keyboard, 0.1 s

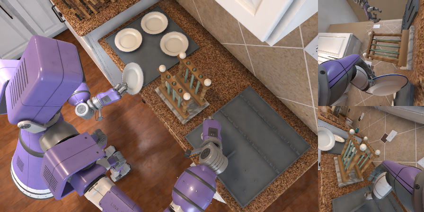R 150 891 203, 3 98 17, 19 -17 97, 33, tips 15 23 124, 23 71 126, 6 71 125, -10 40 66. L -220 972 448, 45 37 81, -77 61 15, 0, tips 13 -39 123, 24 -50 125, 6 -55 126, -10 -42 59. Base. Camera 1118, -5 94 33, 100 5 0

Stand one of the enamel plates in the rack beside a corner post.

L> a1 r1 s11 i3 e2 j1 index 0 2 0
